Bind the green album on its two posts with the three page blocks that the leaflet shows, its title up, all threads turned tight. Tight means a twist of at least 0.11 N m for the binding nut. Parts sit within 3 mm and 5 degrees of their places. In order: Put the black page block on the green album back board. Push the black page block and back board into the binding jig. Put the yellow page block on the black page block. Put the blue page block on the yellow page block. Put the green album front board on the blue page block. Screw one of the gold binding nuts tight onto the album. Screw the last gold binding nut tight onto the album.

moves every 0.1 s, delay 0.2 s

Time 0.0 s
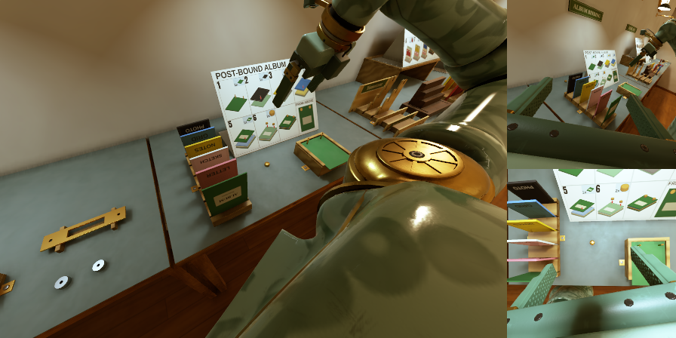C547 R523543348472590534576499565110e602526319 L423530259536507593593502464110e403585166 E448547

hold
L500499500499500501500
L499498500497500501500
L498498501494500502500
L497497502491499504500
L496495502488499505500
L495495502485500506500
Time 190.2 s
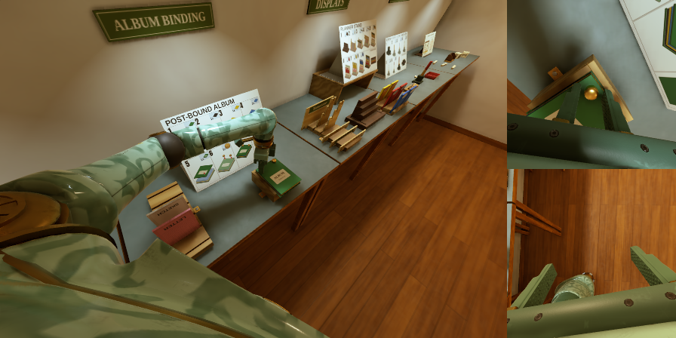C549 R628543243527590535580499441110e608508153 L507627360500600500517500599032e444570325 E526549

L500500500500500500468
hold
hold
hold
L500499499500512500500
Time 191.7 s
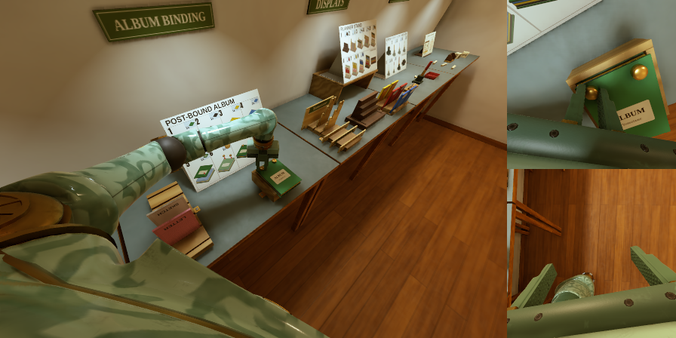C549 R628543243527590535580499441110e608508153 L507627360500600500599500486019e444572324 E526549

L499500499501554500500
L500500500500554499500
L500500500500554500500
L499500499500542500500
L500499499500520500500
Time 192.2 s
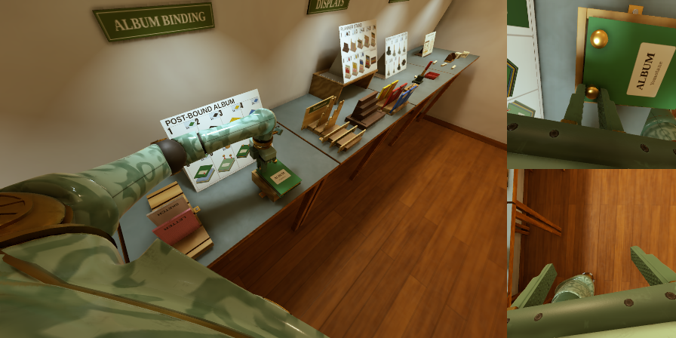C549 R628543243527590535580499441110e608508153 L506627360500600500542500409020e444574323 E526549

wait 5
L500499499
hold
hold
L500499499500506500500
L500499499500511500500
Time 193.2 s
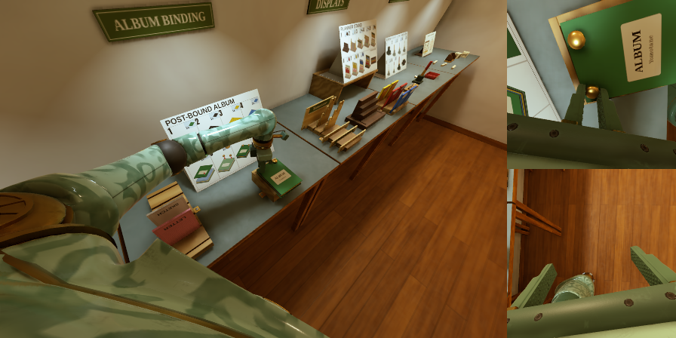C549 R628543243527590535580499441110e608508153 L506627360500600500516500401019e444574323 E526549

L500499499500508499500
hold
L500499500500501500500
hold
hold
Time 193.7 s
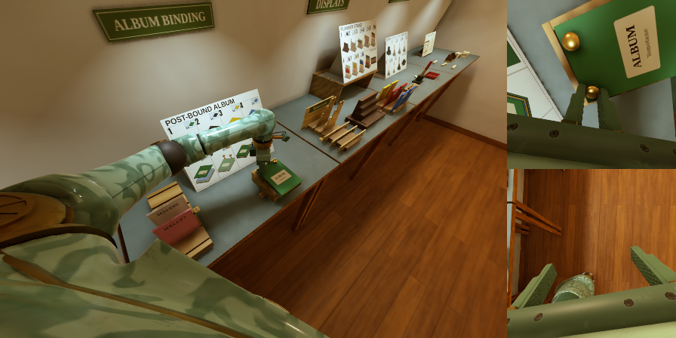C549 R628543243527590535580499441110e608508153 L506627360500600500506500400019e444574323 E526549

L500499500500500500511
L500497500
L499491500
L498484501503500500500
L495483504508500499500
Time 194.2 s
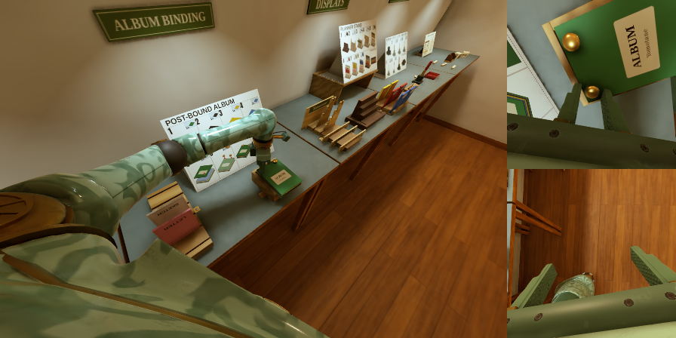C549 R628543243527590535580499441110e608508153 L507627360500600500505500400030e444574323 E526549

L491484507513500499500
L488484508516500499500
L488483509518500499500
L488482510519500498500
L488482510519500498500
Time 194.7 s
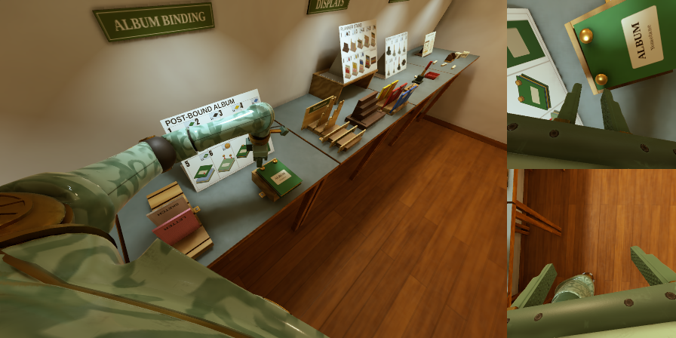C549 R628543243527590535580499441110e608508153 L504619362501599515505515401030e437572324 E526549

L487481510519500499500
L487481509519500499500
L488481509520500498500e482503493
L488481509519500499500
L488482509518500499500
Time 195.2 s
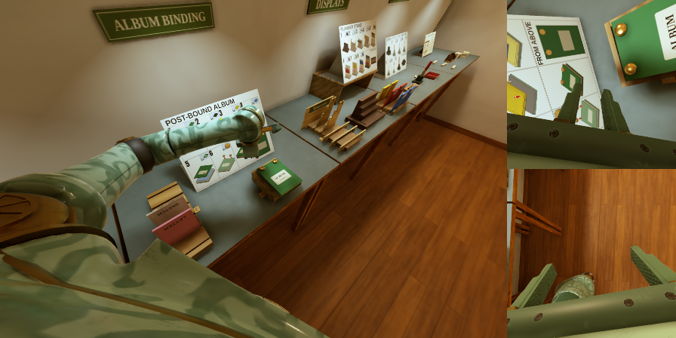C549 R628543243527590535580499441110e608508153 L496608368504585552506552415030e425571321 E526549

L490483508516500499500
L492487505512500499500
L495491503508500499500
L498495501504500500500
hold
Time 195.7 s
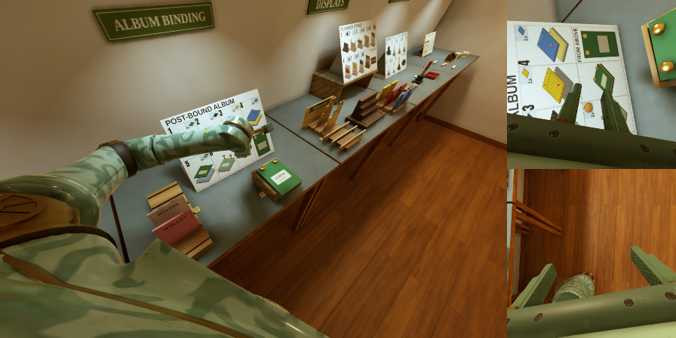C549 R628543243527590535580499441110e608508153 L491599372506565575508575434030e417571318 E526549

hold
hold
L499500500
L500500500500500500470
L504502497500502501500
L510505493499504503500
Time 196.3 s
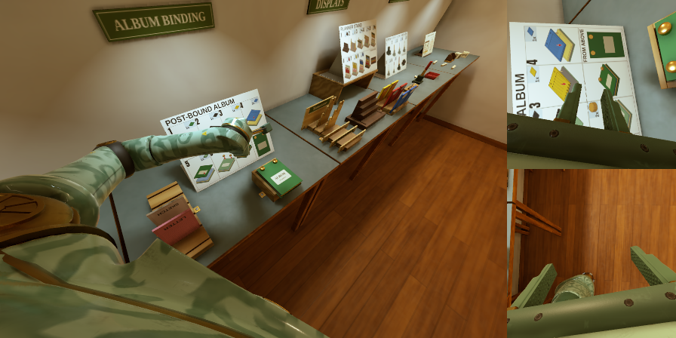C549 R628543243527590535580499441110e608508153 L490598372506563578508577437030e416571318 E526549

L518508488499506506500
L525510483499509508500
L531512478498511510500
L535513474498512511500
L537514472498513511500
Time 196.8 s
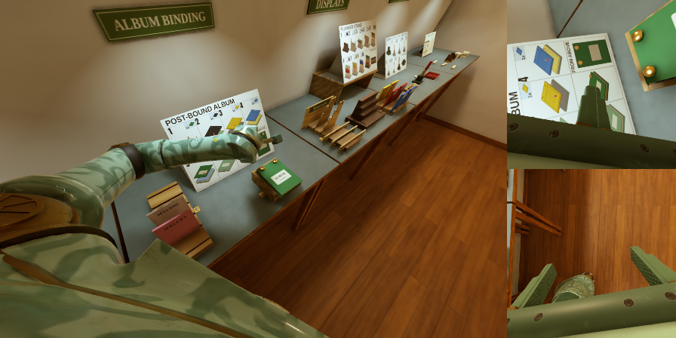C549 R628543243527590535580499441110e608508153 L498601367508564576495577436000e422574319 E526549

L538515471499514511500
L539516470500513511500
L540516469500512510500e539507499
L539517469501511510500e539502499
L537518470503510509500
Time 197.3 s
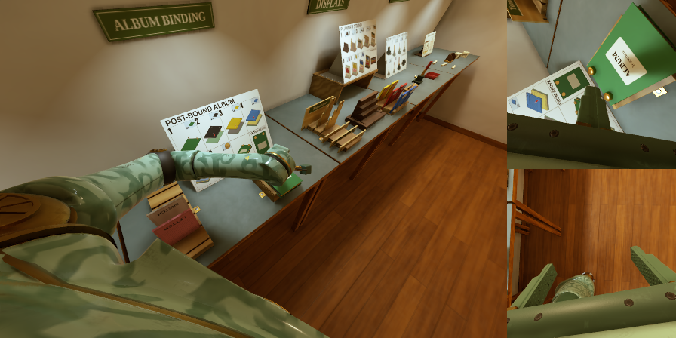C549 R628543243527590534580499441110e608508153 L520610351512568572462570440000e440579320 E526549

L535520471505508507500
L531524473506506506500e536506488
L520526481507502504500e529502491
L509525490508499502500
L500520497507498500500
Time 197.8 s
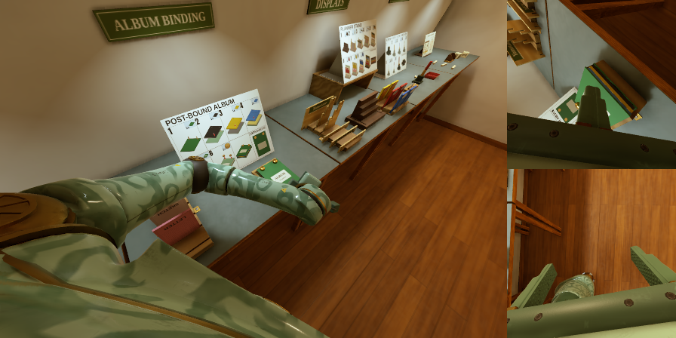C549 R628543243527590534580499441110e608508153 L539622336513564576443567452000e461582316 E526549

L495513501504499500500
L495506501502499500500
hold
hold
hold
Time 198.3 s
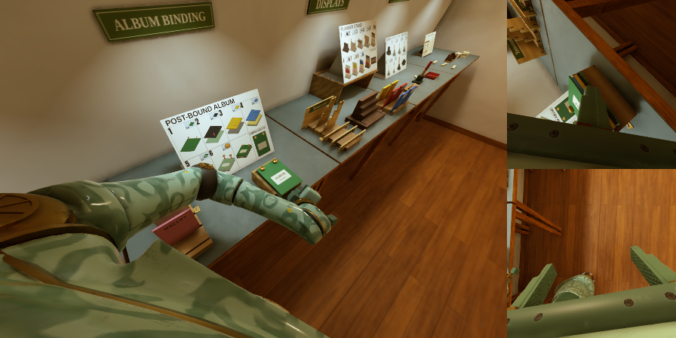C549 R628543243527590535580499441110e608508153 L539629335510557582444571457000e466585312 E526549

hold
hold
L499500501
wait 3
L498500502
L496500504
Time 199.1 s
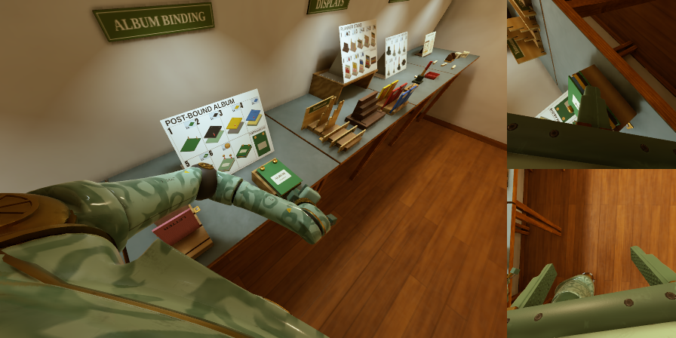C549 R628543243527590535580499441110e608508153 L539629335510557581444571457000e466585313 E526549

L495500506
L495499506
L496499505
L497499504
L497500504
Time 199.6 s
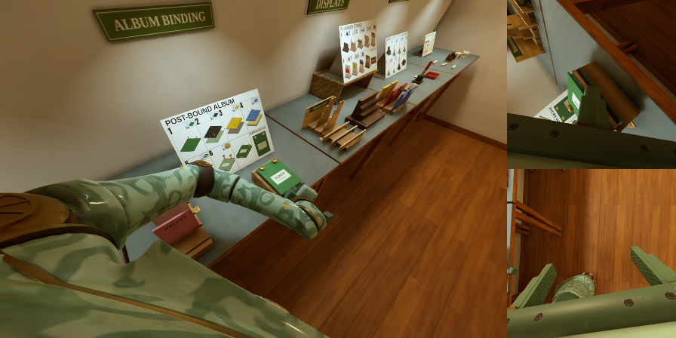C549 R628543243527590535580499441110e608508153 L537629337510557581444571457000e464584314 E526549

L497500504
hold
hold
L503498497
L507494491
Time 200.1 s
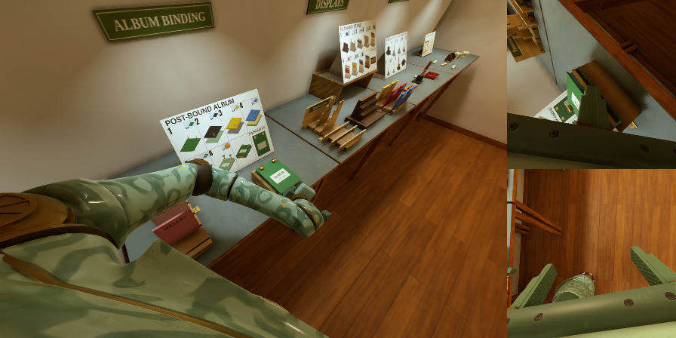C549 R628543243527590535580499441110e608508153 L536630338511558581444571457000e463583315 E526549

L510484491
L509473495500500500540
L509463499500500500540
L510457500500500500530
L509459500
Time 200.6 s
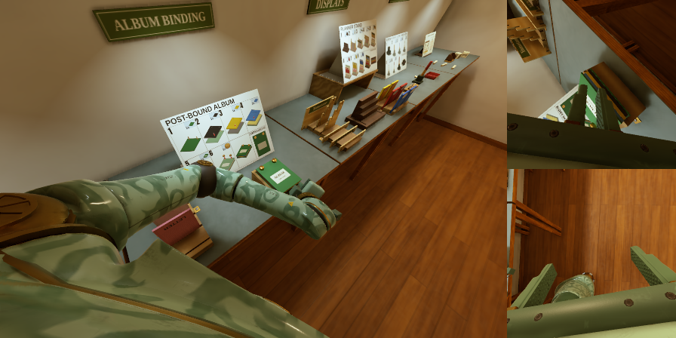C549 R628543243527590535580499441110e608508153 L540621335510557581444571457030e466583314 E526549

L508465499
L506474500
L504482500
L502491500
L500497500
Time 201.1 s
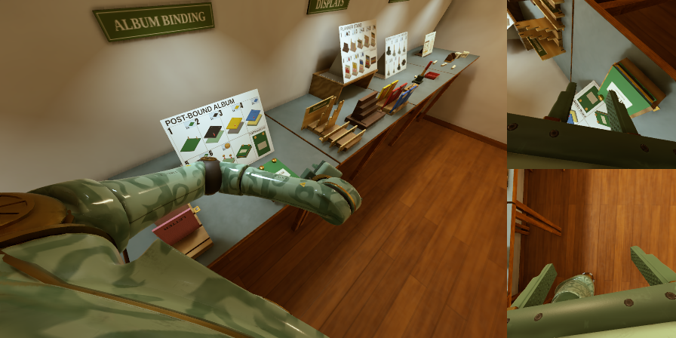C549 R628543243527590535580499441110e608508153 L545603336510558581444571457045e471580314 E526549

hold
hold
hold
hold
hold
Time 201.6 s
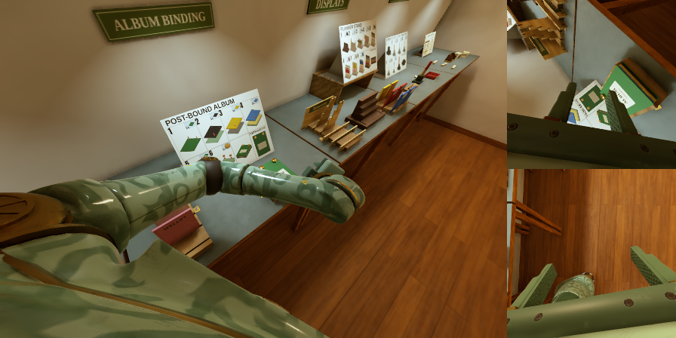C549 R628543243527590535580499441110e608508153 L545601336510557581444571457045e472580314 E526549

hold
hold
hold
hold
hold
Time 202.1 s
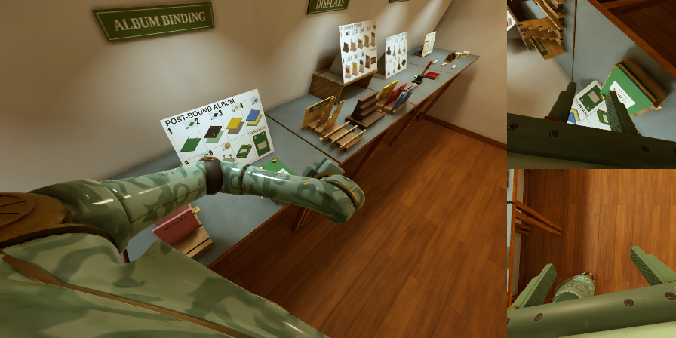C549 R628543243527590535580499441110e608508153 L545601336510557581444571457045e472580314 E526549

done
